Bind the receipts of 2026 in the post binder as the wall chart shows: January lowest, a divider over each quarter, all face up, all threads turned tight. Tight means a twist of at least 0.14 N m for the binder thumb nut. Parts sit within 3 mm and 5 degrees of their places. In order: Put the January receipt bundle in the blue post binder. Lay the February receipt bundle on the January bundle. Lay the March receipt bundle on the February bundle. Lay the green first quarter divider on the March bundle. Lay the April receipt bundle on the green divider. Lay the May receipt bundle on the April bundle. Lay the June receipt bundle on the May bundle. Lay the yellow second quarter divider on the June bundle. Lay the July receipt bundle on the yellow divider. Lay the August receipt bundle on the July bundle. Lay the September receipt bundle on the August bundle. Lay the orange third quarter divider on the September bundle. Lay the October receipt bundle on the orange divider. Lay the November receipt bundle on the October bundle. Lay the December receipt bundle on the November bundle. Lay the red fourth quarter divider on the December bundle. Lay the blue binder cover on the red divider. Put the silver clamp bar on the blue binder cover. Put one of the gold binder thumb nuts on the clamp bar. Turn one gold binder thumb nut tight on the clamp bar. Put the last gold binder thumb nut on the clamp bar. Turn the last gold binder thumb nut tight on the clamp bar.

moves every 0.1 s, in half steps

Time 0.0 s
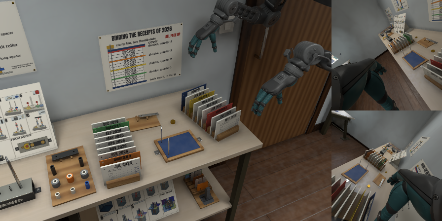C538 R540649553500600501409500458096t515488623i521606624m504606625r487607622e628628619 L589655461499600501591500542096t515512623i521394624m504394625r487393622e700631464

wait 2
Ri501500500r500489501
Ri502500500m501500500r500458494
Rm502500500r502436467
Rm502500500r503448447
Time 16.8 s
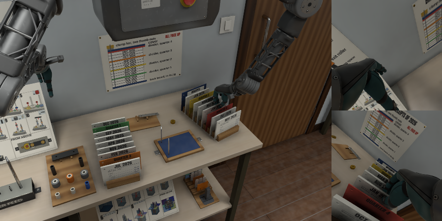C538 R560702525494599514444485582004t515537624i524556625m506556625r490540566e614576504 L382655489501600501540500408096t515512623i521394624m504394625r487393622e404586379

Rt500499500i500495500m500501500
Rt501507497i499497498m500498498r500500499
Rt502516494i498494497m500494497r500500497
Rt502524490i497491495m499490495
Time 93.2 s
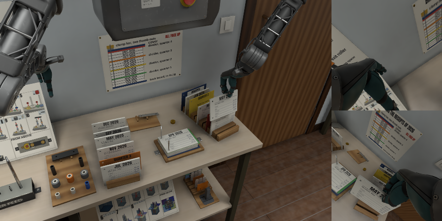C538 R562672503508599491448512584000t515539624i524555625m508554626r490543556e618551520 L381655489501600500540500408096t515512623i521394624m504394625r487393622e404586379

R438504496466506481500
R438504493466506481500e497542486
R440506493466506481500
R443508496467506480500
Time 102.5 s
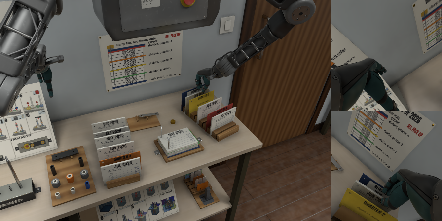C538 R542697551494599513444485582013t515533625i523561625m506561625r490541566e611581505 L382655489501600501540500408096t515512623i521394624m504394625r487393622e404586379

R500526500
R500520500
R501514499
R500508500
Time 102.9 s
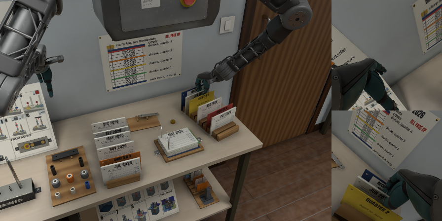C538 R542701551493599513444486582013t515533625i523561625m506560625r490541566e610585503 L382655489501600500540500408096t515512623i521394624m504394625r487393622e404586379

hold
hold
Rt500505500i500496500m500496500
hold
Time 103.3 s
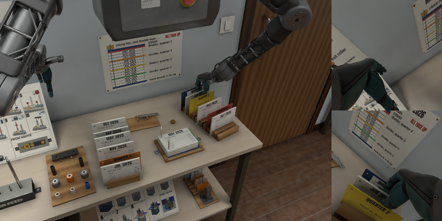C538 R542701551493599513444485582009t515535625i523559625m506558625r490541566e609585503 L382655489501600501540500408096t515512623i521394624m504394625r487393622e404586379

Rt500505500i500496500m500496500
Rt500505500i500496500m500495500
Rt499500500i500496500m501500500
Ri500497500
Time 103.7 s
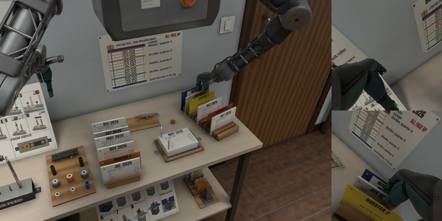C538 R542701551493599513444485582004t515536625i524555626m507556626r490541566e609585503 L382655489501600501540500408096t515512623i521394624m504394625r487393622e404586379

Rt501510497i499497499m500496498r500500499
Rt502520493i499494497m499492496r500500497
Rt503526490i498491496m498489495
Rt502523490r500500497
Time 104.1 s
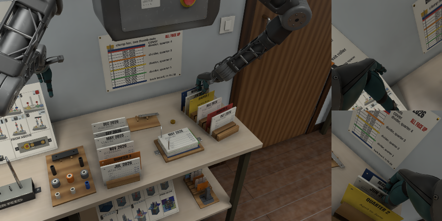C538 R542701551493599513444486582001t515539624i524555625m506555625r490541564e609585503 L382655489501600501540500408096t515512623i521394624m504394625r487393622e404586379

Ri497489495m499488494r500500497
hold
Rr500500497
hold
R500488500r500501497
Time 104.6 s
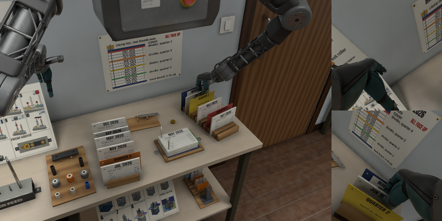C538 R542701551493599513444486582001t515539624i523555625m506555625r490541560e609585503 L382655489501600501540500408096t515512623i521394624m504394625r487393622e404586379

R500470500
R501442501
R501414501r500501498
R503394503
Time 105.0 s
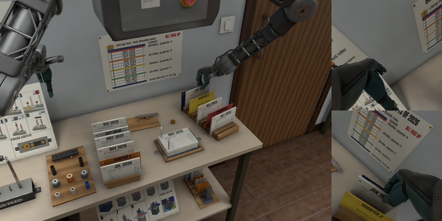C538 R542691551493599513444485582000t515539624i523555625m506555625r490542557e614576507 L381655489501600501540500408096t515512623i521394624m504394625r487393622e404586379

R501388501
R496406493496502496500
R484438479487504490500
R475470465477504486500
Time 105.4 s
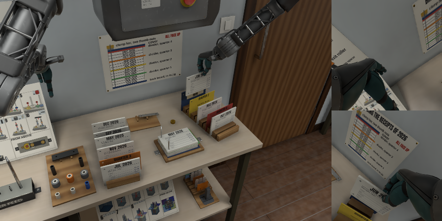C538 R542673550495599511444488582000t515539624i523555625m506555625r490542556e617559518 L382655489501600501540500408096t515512623i521394624m504394625r487393622e404586379

R469490457471506484500
R469500454468506481500
R466506451466506481500
R466506451464504480500
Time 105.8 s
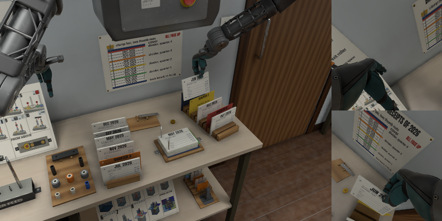C538 R536671540509599488449515585000t515539624i523555625m506555625r490542556e616564518 L382655489501600500540500408096t515512623i521394624m504394625r487393622e404586379

R466506451464504480500
R468506453467506480500
R468506453467506480500
R469508451467506480500
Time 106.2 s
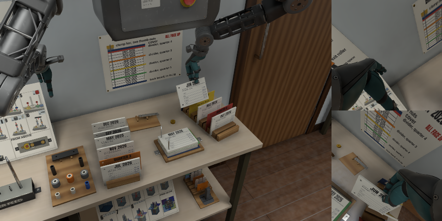C538 R530673529522591465456542580000t515539624i523555625m506554625r490542556e611577516 L382655489501600500540500408096t515512623i521394624m504394625r487393622e404586379

R469512454467504480500e458570498
R472516457467504480500
R471518461467506480500
R472520460466506478500
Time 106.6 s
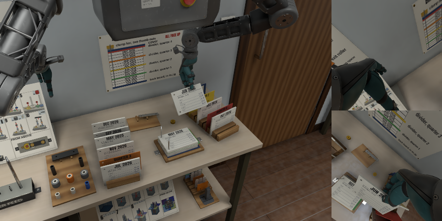C538 R524675519532576444467565569000t515539624i523555625m506554625r490542556e602591515 L382655489501600500540500408096t515512623i521394624m504394625r487393622e404586379

R474522461466506478500
R475524462467506480500
R477528464468506478500
R477530464468506478500
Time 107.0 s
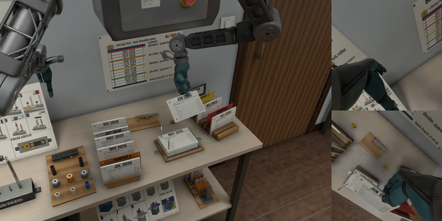C538 R519679510539555426481583552000t515539624i523555625m506554625r490542556e590603514 L382655489501600500540500408096t515512623i521394624m504394625r487393622e404586379

R477532467467506480500
R479532467467506480500
R478532465468504478500
R478534465470504479500
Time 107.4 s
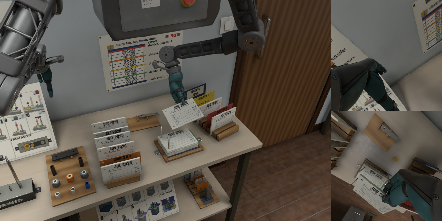C538 R515685502542530415496595532000t515539624i523555625m506554625r490542556e577611513 L382655489501600500540500408096t515512623i521394624m504394625r487393622e404586379

R479536467470506479500
R484542471473506482500
R487548476478504485500
R491542483486502492500
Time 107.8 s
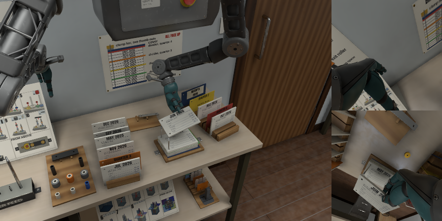C538 R511692496542507409509599512000t515539624i523555625m506554625r490542556e563617511 L381655489501600500540500408096t515512623i521394624m504394625r487393622e404586379

R496522493
R501506499499500499500
R501500501
Rt501522491m499490496r500501500
